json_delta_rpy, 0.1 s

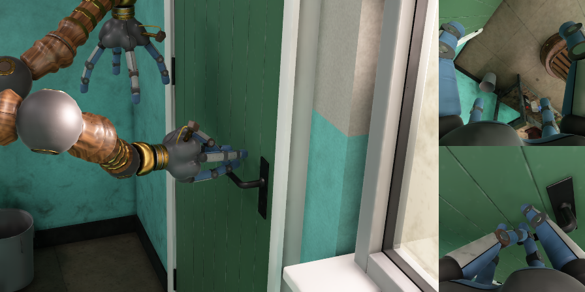R 953 -83 1067, 97 17 -14, -9 -28 -96, 0, tips 0 27 160, 32 5 190, 1 32 189, -32 4 189. L 777 237 1145, 0 0 -100, 0 -100 0, 195, tips 0 110 179, 110 0 179, 0 -110 179, -110 0 179. Camera 371 -1554 1833, 32 84 -43, 94 -34 2

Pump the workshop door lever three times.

{"right": {"position": {"x": 1.1, "y": -4.4, "z": -16.2}, "thumb": {"thumb_x": 0.0, "thumb_y": -2.1, "thumb_z": 2.1}, "middle": {"middle_x": -0.6, "middle_y": -1.3, "middle_z": -0.4}}, "left": {"position": {"x": -0.3, "y": 0.2, "z": 0.1}}}
